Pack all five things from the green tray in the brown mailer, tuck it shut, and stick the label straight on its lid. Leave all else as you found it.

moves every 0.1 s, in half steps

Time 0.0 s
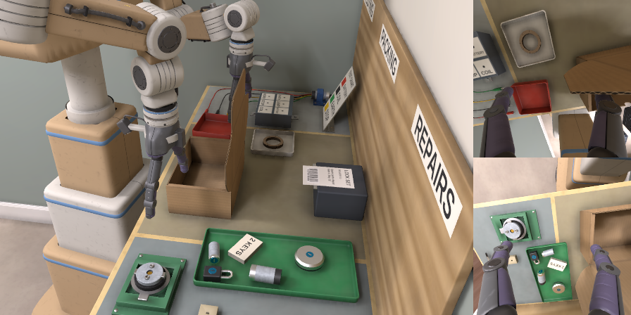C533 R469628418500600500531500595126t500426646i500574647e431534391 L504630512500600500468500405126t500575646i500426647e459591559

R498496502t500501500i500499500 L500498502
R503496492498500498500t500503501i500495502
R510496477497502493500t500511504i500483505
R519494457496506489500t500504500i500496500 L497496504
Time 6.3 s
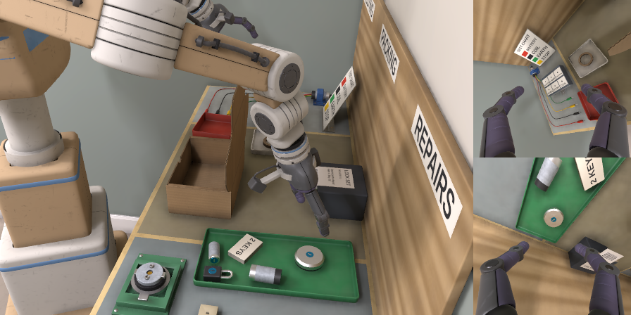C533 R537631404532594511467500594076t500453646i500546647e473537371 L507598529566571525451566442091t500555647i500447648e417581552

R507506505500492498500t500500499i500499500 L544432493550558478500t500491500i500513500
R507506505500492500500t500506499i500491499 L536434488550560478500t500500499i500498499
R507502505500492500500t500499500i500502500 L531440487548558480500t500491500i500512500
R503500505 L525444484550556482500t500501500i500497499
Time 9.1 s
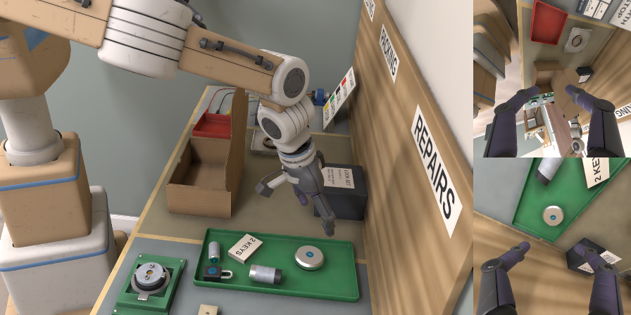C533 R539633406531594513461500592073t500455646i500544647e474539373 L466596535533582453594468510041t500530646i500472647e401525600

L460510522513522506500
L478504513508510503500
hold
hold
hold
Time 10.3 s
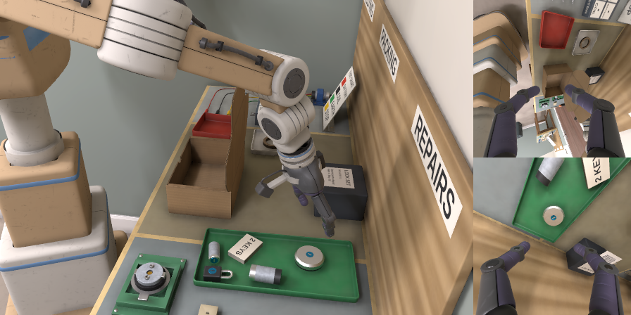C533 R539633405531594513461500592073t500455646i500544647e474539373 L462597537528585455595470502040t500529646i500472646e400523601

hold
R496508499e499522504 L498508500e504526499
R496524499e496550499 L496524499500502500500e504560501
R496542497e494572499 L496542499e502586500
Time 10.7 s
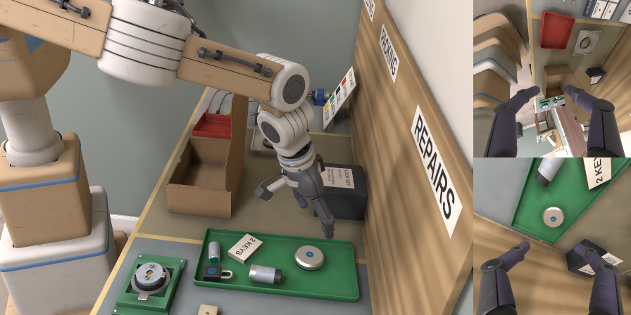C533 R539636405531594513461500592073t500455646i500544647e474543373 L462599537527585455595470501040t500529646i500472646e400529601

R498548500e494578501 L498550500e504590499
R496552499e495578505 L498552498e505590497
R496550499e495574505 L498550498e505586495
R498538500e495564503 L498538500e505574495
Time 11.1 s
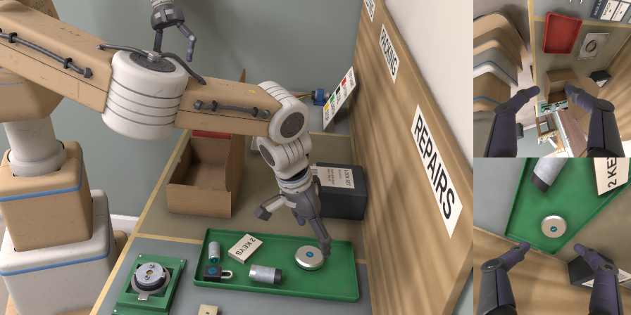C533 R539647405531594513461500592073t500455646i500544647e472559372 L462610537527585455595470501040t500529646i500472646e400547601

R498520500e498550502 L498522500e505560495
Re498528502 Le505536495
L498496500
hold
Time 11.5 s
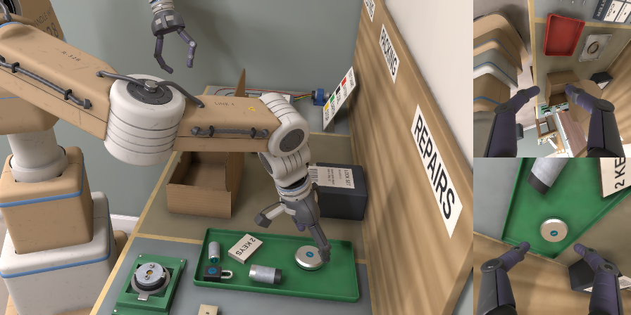C533 R539650405531594513461500592073t500455646i500544647e471566371 L462613537527585455595470501040t500529646i500472646e400555601

hold
hold
R498516502500498500500
R497532504
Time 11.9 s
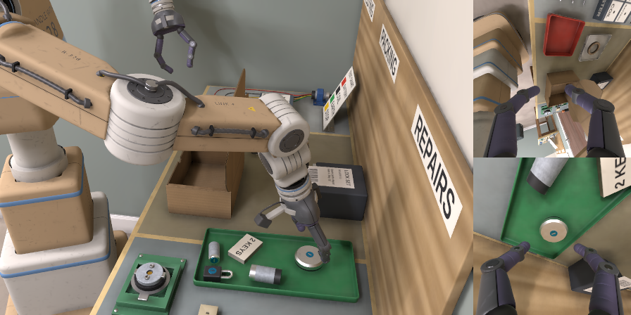C533 R539651405531594514461500592073t500455646i500544647e471566372 L462613537527585455595470501040t500529646i500472646e400555600

R497538504500498498500
R497532504
R498526500
R496522499 L496498499
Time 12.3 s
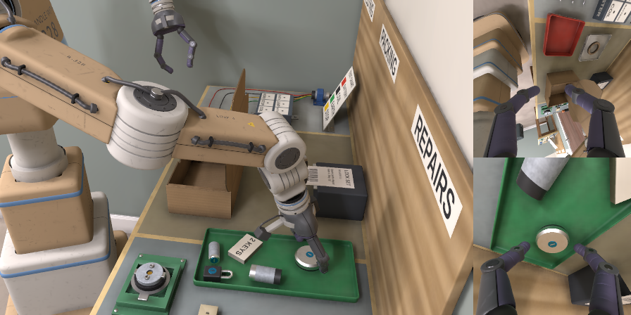C533 R539658406532594514460500592073t500455646i500544647e471570375 L462613537527585455595470501040t500529646i500472646e400555600

R496514499
hold
hold
Rt500505500i500495500
hold
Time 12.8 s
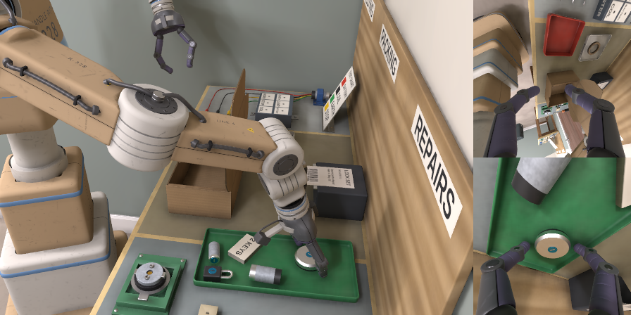C533 R539661406532594514460500592072t500456646i500544647e471571376 L462613537527585455595470501040t500529646i500472646e400555601

Rt500505500i500495500
Rt500505500i500495500
Rt500505500i500495500
Rt500505500i500495500
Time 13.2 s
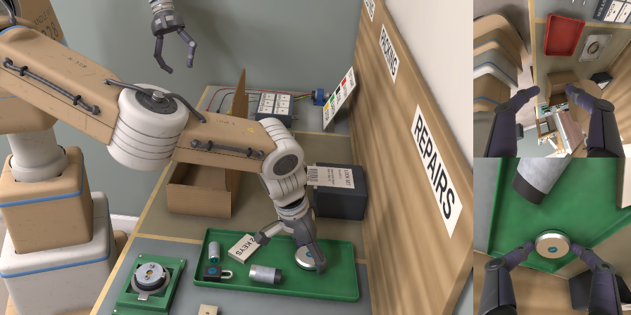C533 R539661406532594514460500592058t500463646i500537647e471571376 L462613537527585455595470501040t500529646i500472646e400555601

Rt500505500i500495500
Rt500502499
Rt500508498i500487497
Rt500514497i500478495
Rt500516497i500476494
Rt500517496i500476494
Rt500517496
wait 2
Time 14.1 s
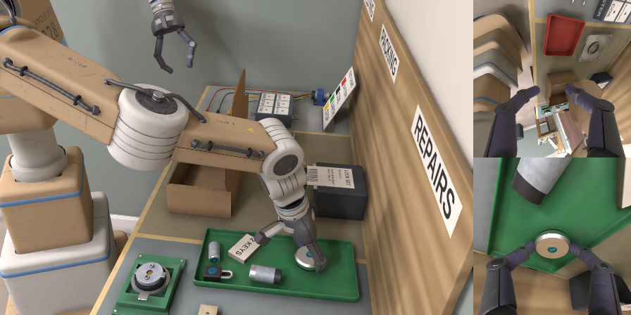C533 R539661406532594514460500592053t500466646i500535646e471571376 L462613537527585455595470501040t500529646i500472646e400555601

R498474502
R498450502498500502500
R498422502
R488406502500496500500
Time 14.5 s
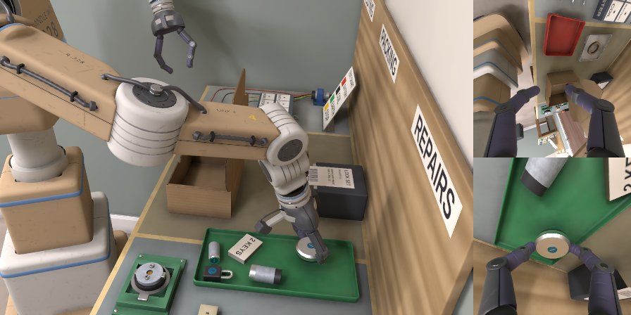C533 R539652406531594513460501592053t500466646i500535646e472567373 L462613537527585455595470501040t500529646i500472646e400555601

R449406502502490500500
R405426500500486502500
R372450501500486502500
R357470505500488500500
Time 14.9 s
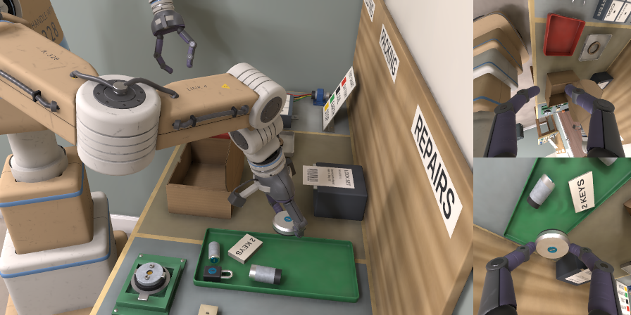C533 R523637407531594515453501588053t500466646i500535646e465561358 L462613537527585455595470501040t500529646i500472646e400555601

R356480515502490502500e458486445
R359478530502490502500
R373476556502492502500e506488503
R391476585502492502500e545480548
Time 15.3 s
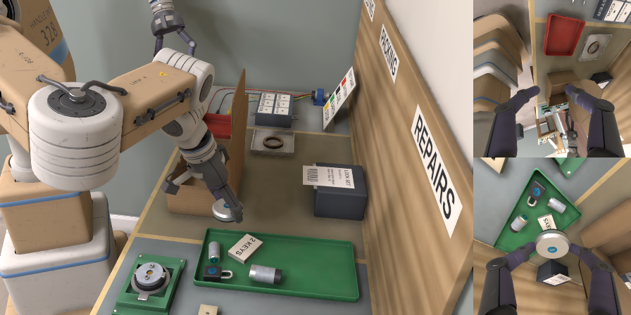C533 R495633413530594518447501585053t500466646i500535646e459558350 L462613537527585455595470501040t500529646i500472646e400555600

R429478614499492504500e583464599
R464480632499492504500e591454639
R492484645500494502500e581444659
R507490641500494502500e556440655
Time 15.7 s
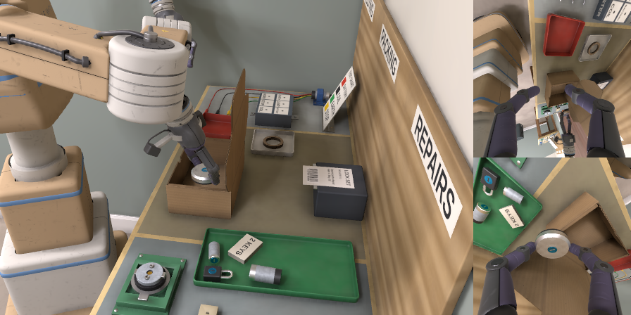C533 R486629438528594519443500582053t500466646i500535646e476550375 L462613537527585455595470501040t500529646i500472646e400555600

R518498637500494500500e533462645
R524504628e516490626
R517518592502496500500
R510528552
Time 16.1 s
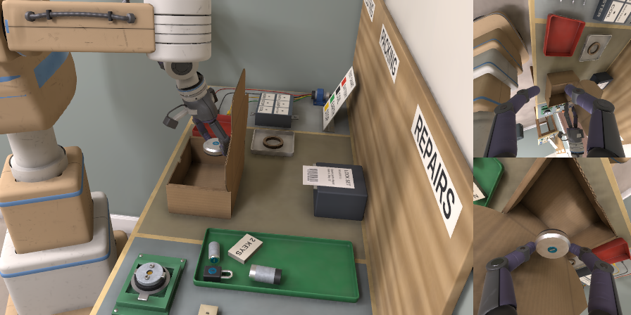C533 R491631464527594519441501581053t500466646i500535646e480546401 L462613537527585455595470501040t500529646i500472646e400555600

R503522519
R500508502
hold
R498498498
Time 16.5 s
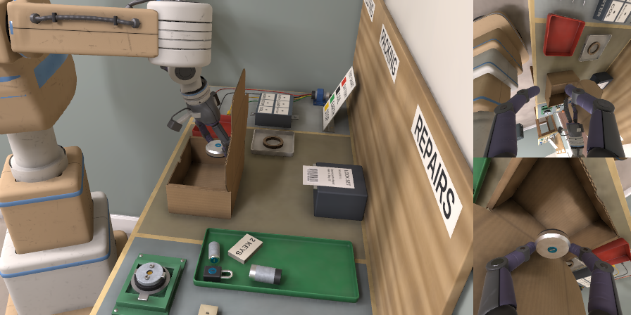C533 R491634466527594520440500580053t500466646i500535646e480548404 L462613537527585455595470501040t500529646i500472646e400555600

R498500498
R498516498
R499538496
R499558494
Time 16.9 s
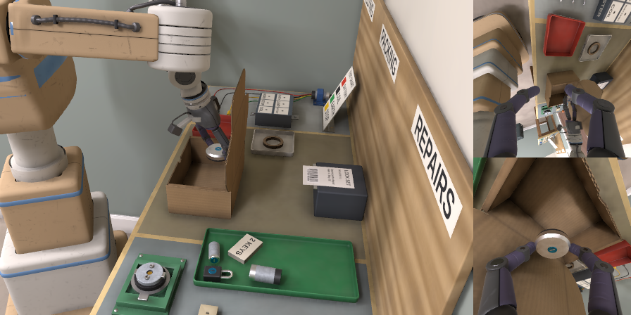C533 R491638467527594520440500580053t500466646i500535646e480551404 L462613537527585455595470501040t500529646i500472646e400555601

R499570494500500498500
R497574495
R497566495
R497550495
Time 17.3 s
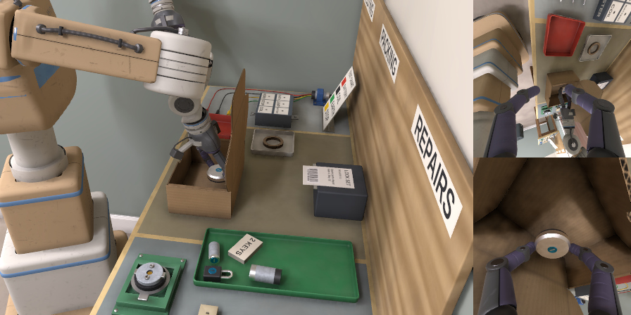C533 R492653466527594520440501580053t500466646i500535646e478562404 L462613537527585455595470501040t500529646i500472646e400555601

R499532496
R498522498
R498520498
hold
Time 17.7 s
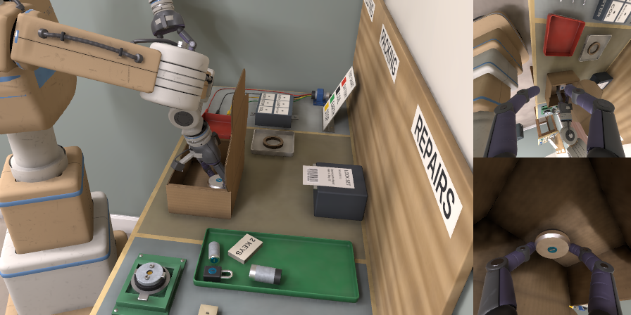C533 R492660466528594520440500580053t500466646i500535646e477566404 L462613537527585455595470501040t500529646i500472646e400555601

R498502498t500513497i500482496
Rt500504499i500494499
R498496498t500499500i500501500
Rt500497500i500503500
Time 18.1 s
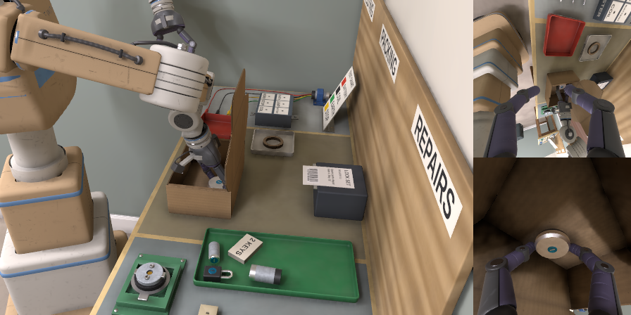C533 R491661466528594520440500580055t500464646i500536646e477566404 L462613537527585455595470501040t500529646i500472646e400555601

Rt500495500i500505500
Rt500492500i500507500
Rt500494500i500505500
Rt500497500
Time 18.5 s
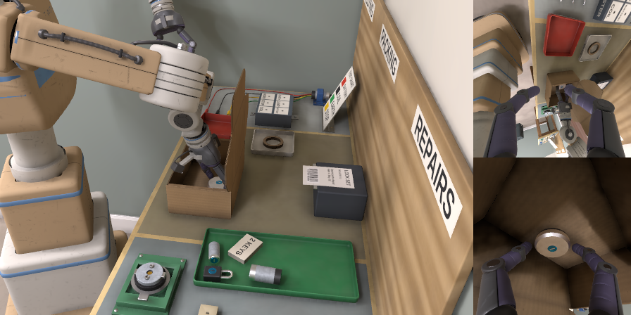C533 R491660466528594520440500580069t500457646i500542646e477566404 L462613537527585455595470501040t500529646i500472646e400555601

R498496498
R498494498
R498492498
Re502492502
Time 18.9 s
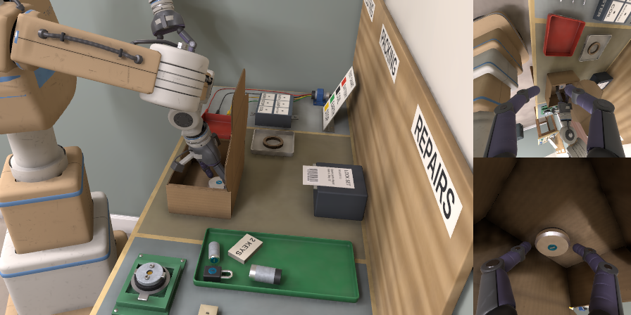C533 R491660466528594520440500580070t500457646i500543646e477566404 L462613537527585455595470501040t500529646i500472646e400555601

hold
hold
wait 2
R498496498
R498486498
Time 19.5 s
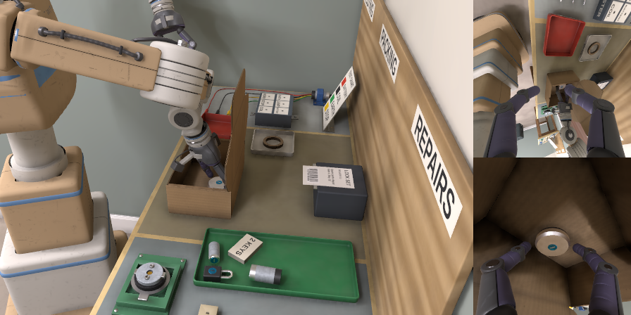C533 R491660466528594520440500580070t500457646i500543646e477565404 L462613537527585455595470501040t500529646i500472646e400555601

R498470498502498500500
R496446497
R498422498
R497398493
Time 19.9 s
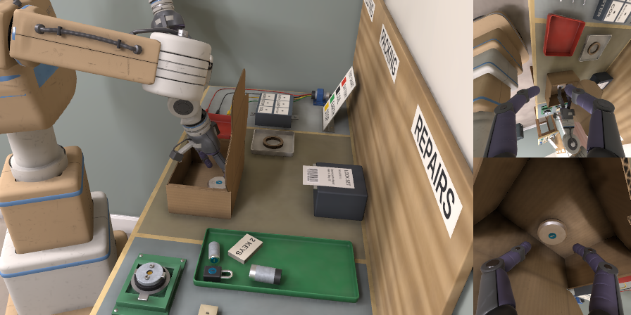C533 R491650466527594521439499580070t500457646i500543646e479559402 L462613537527585455595470501040t500529646i500472646e400555601

R494382489498498500500e512420490
R484398461498494500500t500503500i500495500e508426463
R469436420500490502500t500507500i500490500
R458470384500488502500t500503500i500496500
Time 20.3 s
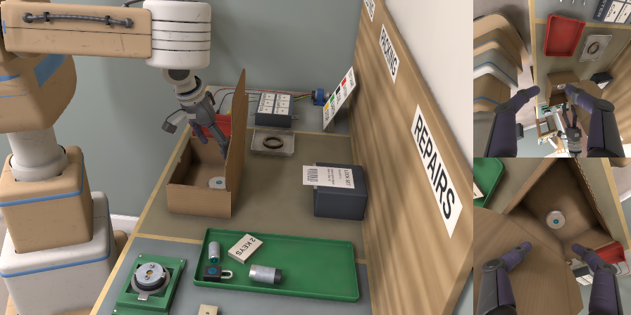C533 R488631458527594522436500577063t500460646i500539646e480546393 L462613538527585455595470501040t500529646i500472646e400555601

R457488369500488500500t500499500i500502500
R465496369498488500500t500499500i500503500
R475504368498488502500
R493510371500488502500t500501500
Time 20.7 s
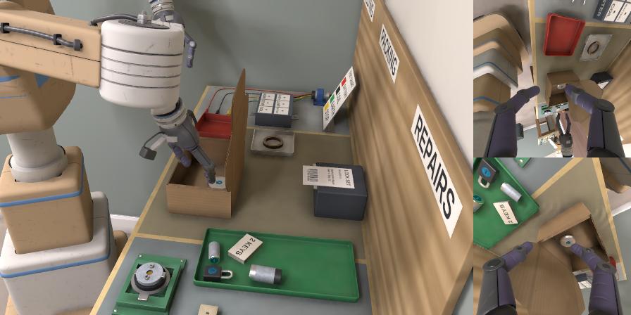C533 R481629432525594524430500571063t500460646i500539646e471546365 L462613537527585455595470501040t500529646i500472646e400555601

R518518377500488502500i500499500e405510373
R552528403500488500500t500502500i500496500e430506422
R588536444498486500500t500508499i500488498
R607546477498488500500t500503500i500497500
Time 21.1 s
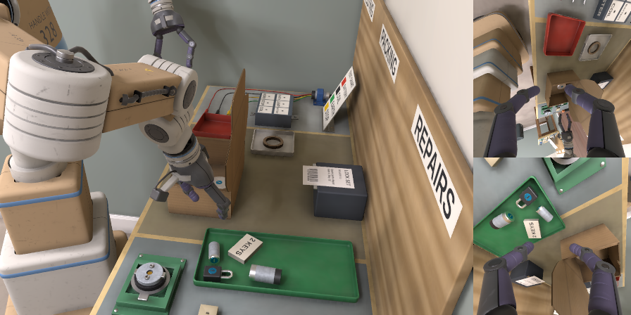C533 R491635412522594526424499565055t500463646i500535646e458548347 L461613537527585455595470501040t500529646i500472646e400555600

R604554497500490500500i500502500
R574558504500492498500i500504501
R534550504
R508536501
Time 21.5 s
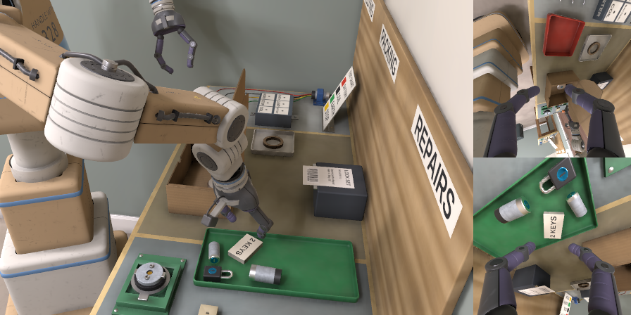C533 R507647412520594528420499561055t500464646i500535646e464554354 L462613537527585455595470501040t500529646i500472646e400555600

R500516502
hold
hold
hold
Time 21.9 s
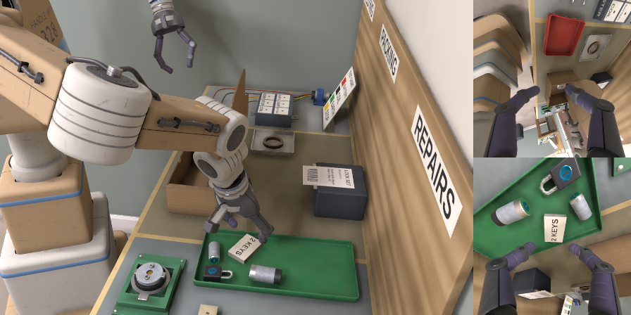C533 R508649412521594528420500561055t500464646i500536646e464555355 L462613537527585455595470501040t500529646i500472646e400555600

hold
R495516503
R493534503498502500500
R495538503
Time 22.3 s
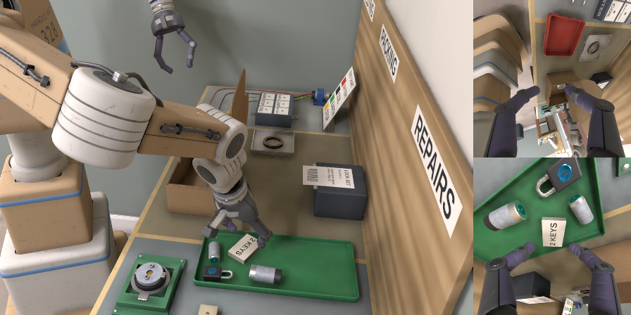C533 R507654412521594527421500561055t500464646i500536646e465557356 L462613537527585455595470501040t500529646i500472646e400555600

R498532502
R498528500
R496526499
R496514499
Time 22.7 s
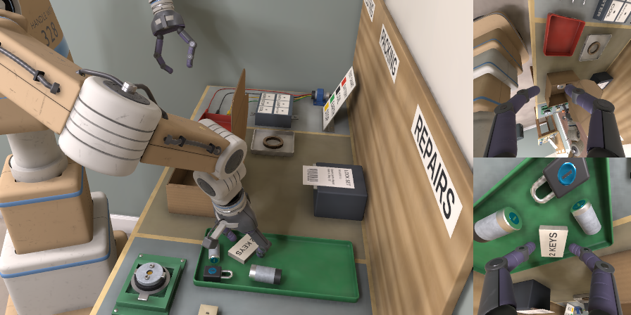C533 R507660412521594527421500561055t500464646i500536646e465561358 L462613537527585455595470501040t500529646i500472646e400555600

hold
hold
Rt500505500i500495500
hold
Rt500505500i500495500
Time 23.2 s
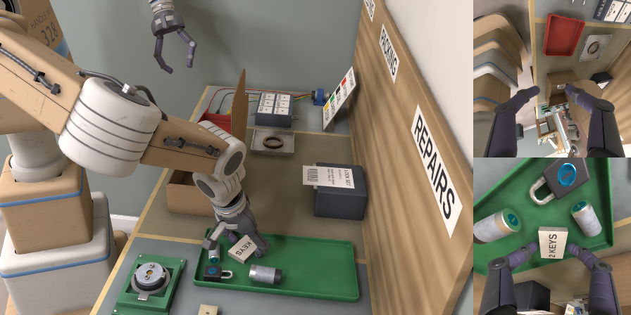C533 R507661412521594527421500561048t500468646i500532647e465561358 L462613537527585455595470501040t500529646i500472646e400555600

Rt500505500i500495500
Rt500505500i500495500
Rt500505500i500495500
Rt500500501i500499500
Rt500503499i500494498
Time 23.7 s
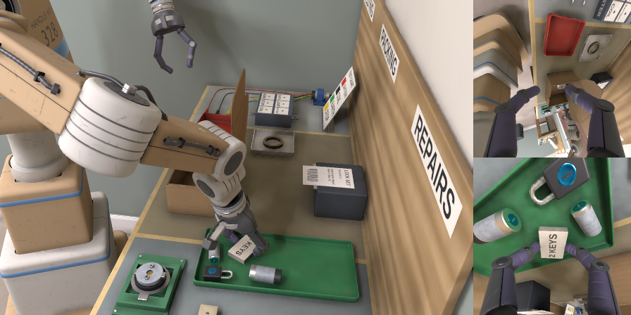C533 R507660412521594527421500561040t500472646i500528647e465561358 L462613537527585455595470501040t500529646i500472646e400555600

Rt500507498i500488497
Rt500510497i500485496
hold
Rt500511497i500486496
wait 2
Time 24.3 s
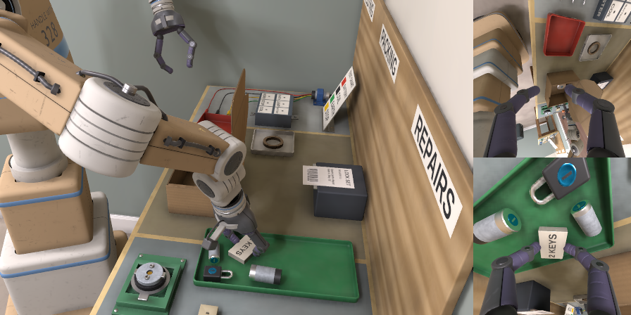C533 R507661412521594527421500561037t500473646i500526646e465561358 L462613537527585455595470501040t500529646i500472646e400555600

R500478500e504484501
R500456500502498500500
R500430500
R492416501500502500500
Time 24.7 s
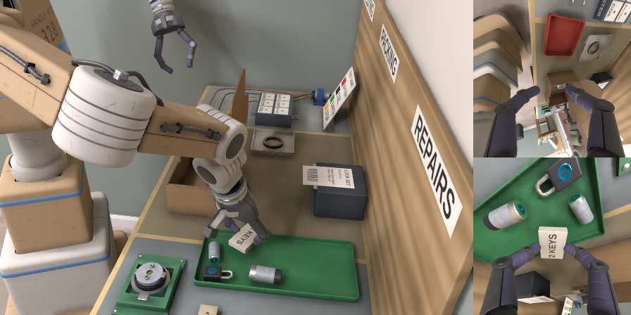C533 R507651412521594528421500561037t500473646i500526646e465556356 L462613537527585455595470501040t500529646i500472646e400555600

R464408498500510500500
R429410498500518500500
R396428503500526500500
R384446515500532502500e491476490
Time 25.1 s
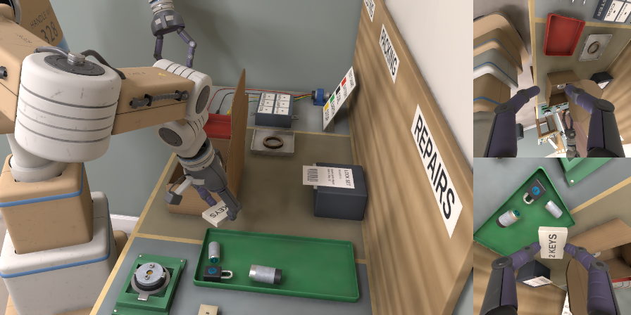C533 R492635412525594524430500572037t500473646i500526646e459549348 L462613537527585455595470501040t500529646i500472646e400555601

R404464553500540502500
R432470592500548502500
R468478622500550502500e614466695
R496484633500548502500e589440723
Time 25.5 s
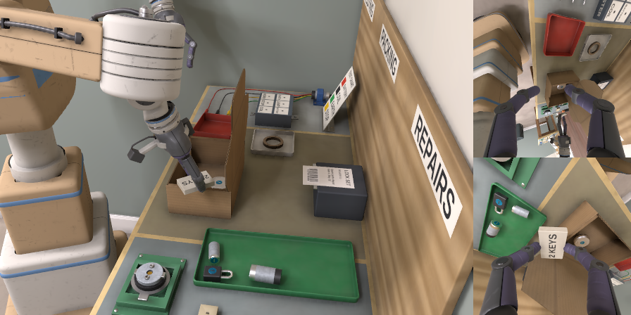C533 R481630431531594515457500590037t500473646i500526646e474544370 L462613537527585455595470501040t500529646i500472646e400555600

R517492632500554500500e547432729
R528496628500562500500e508444708
R532500623500564500500e485476676
R536506613502560500500e474508646
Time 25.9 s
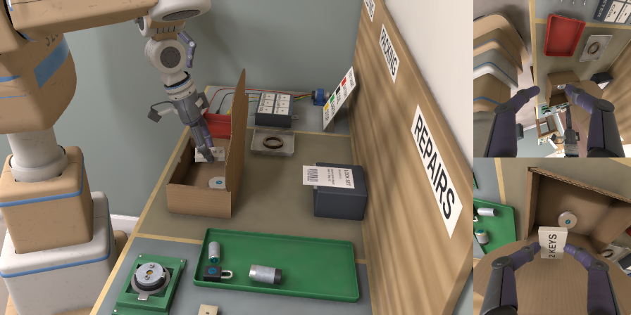C533 R488630458534594500499501600037t500473646i500526646e478534413 L462613537527585455595470501040t500529646i500472646e400555600

R527518581502542498500e475522601
R513530543502522500500e485530554
R504522515
R500508502
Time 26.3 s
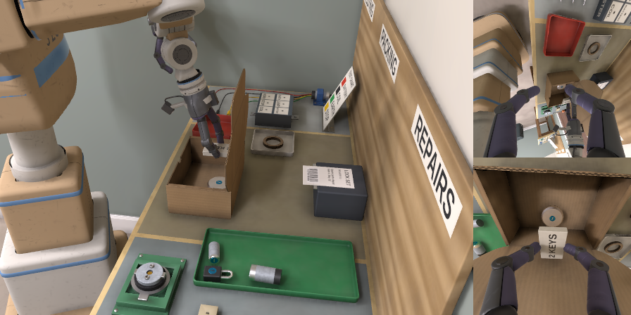C533 R491635466533594495514500599037t500473646i500526646e475538427 L462613537527585455595470501040t500529646i500472646e400555600

hold
hold
R498520498
R500546498500500498500
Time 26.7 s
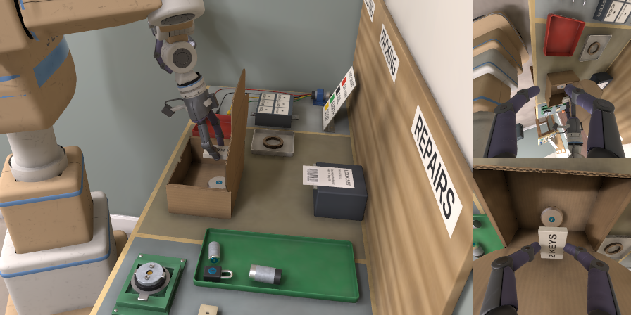C533 R491638466534594495514500599037t500473646i500526646e475539427 L462613537527585455595470501040t500529646i500472646e400555600

R500568498
R500574498
R498562498
R498544498
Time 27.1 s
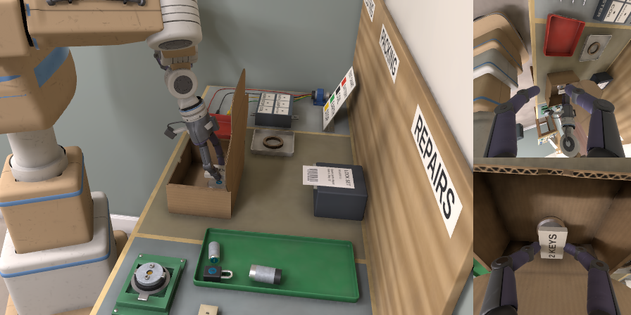C533 R491652467534594495514500599037t500473646i500526646e474550429 L462613537527585455595470501040t500529646i500472646e400555600

R498530498
R498522498
R499512496
Rt500508498i500489498
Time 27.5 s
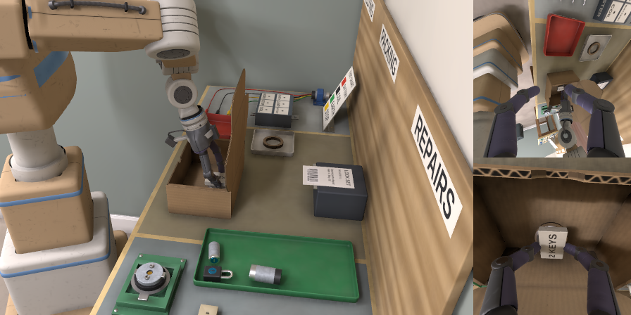C533 R491656466534594495514500599037t500473646i500526646e473555430 L462613537527585455595470501040t500529646i500472646e400555600

R498496498t500503499i500496499
Rt500499500i500501500
Rt500497500i500503500
Rt500495500i500504500
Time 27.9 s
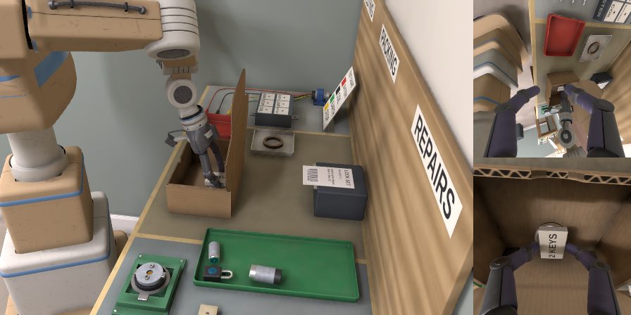C533 R491656467534594495514500599042t500471646i500529647e473555430 L462613537527585455595470501040t500529646i500472646e400555600

Rt500493500i500506500
Rt500495500i500504500
hold
hold
R498494498
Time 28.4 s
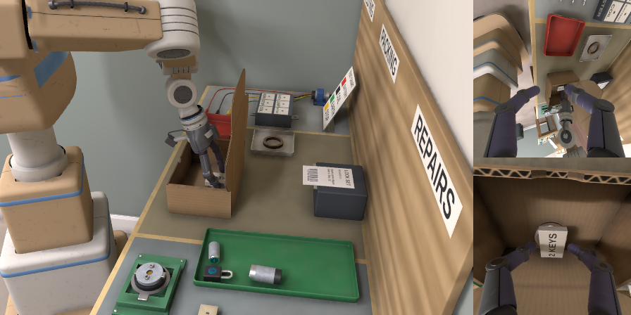C533 R491656467534594495514500599052t500465646i500533646e473554430 L462613537527585455595470501040t500529646i500472646e400555600

R498492498
R498492498
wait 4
R499498496
hold
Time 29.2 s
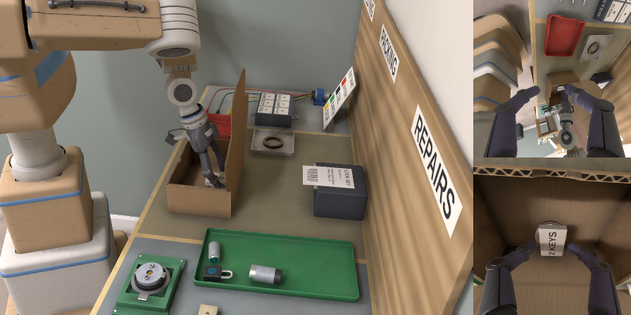C533 R491655467534594495514500599052t500465646i500533646e473554430 L462613537527585455595470501040t500529646i500472646e400555600

R499498496
hold
hold
R498480498
R496456497e504466499
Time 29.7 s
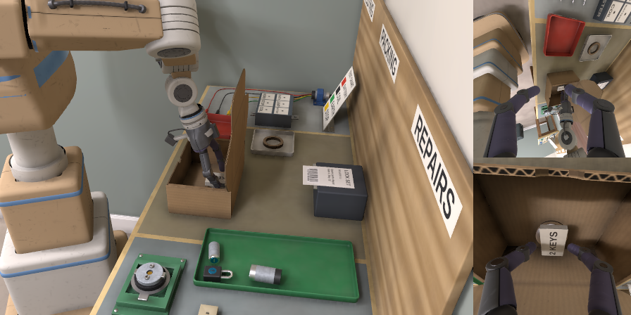C533 R491654466534594495514500599052t500465646i500533646e474553429 L462613537527585455595470501040t500529646i500472646e400555600

R496428497e507446493
R495408493500500502500e508434487
R486404471497502504500e508430475
R472412447495504507500t500501500i500499500e508426463
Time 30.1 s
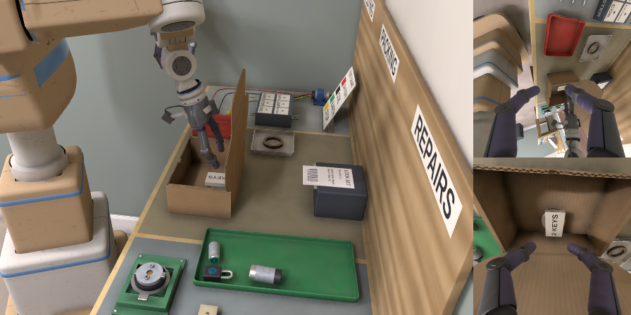C533 R490638465533594495514500599052t500465646i500533646e475540426 L462613537527585455595470501040t500529646i500472646e400555600

R455438414492504509500e505428458
R445468390490502509500e506444448
R446492372490502509500t500504499i500494499e511472431
R453498367490504509500t500501500i500499500e513488419
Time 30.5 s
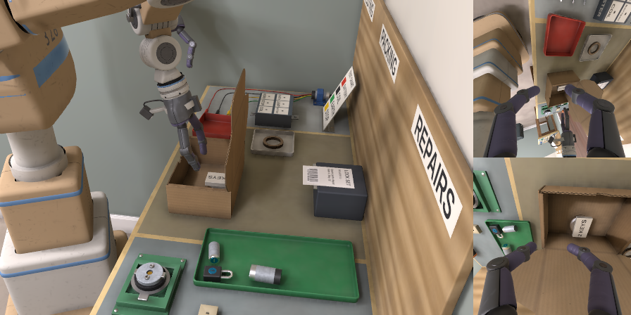C533 R481629444529595490515506599048t500467646i500532646e477529414 L462613537527585455595470501040t500529646i500472646e400555600

R468502365490504509500t500504500i500494499e511496409
R484508366490504509500t500500501i500501501e507504394
R508512367490504509500e500508378
R533514374490504509500t500499500e487510370
